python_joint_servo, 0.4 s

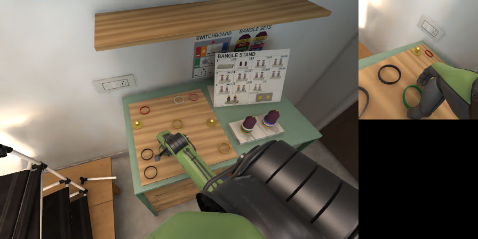R joints -7 7 107 -63 12, 447 -207 31, 1 0 -100, 99 -15 1, 66, tips 15 7 125, 21 88 125, 4 89 125, -13 88 121. Torso joints 783. Base. Head -37 53. Camera 110 -44 749, 48 -36 -80, -60 -80 0
arm.servo_j([-0.130, 0.127, 1.869, -1.092, 0.206])
arm.gripper.move(0.066)
arm.move_thumb(0.015, 0.007, 0.125)
arm.move_index(0.021, 0.088, 0.125)
arm.move_middle(0.004, 0.089, 0.125)
arm.move_ring(-0.013, 0.088, 0.121)
torso.move(0.783)
base.move(0.000, 0.000, 0.000)
head.move(-0.638, 0.927)

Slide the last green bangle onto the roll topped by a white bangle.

arm.servo_j([-0.130, 0.122, 1.822, -1.047, 0.203])
arm.gripper.move(0.043)
arm.move_thumb(0.015, 0.016, 0.125)
arm.move_index(0.021, 0.080, 0.126)
arm.move_middle(0.004, 0.083, 0.125)
arm.move_ring(-0.013, 0.080, 0.121)
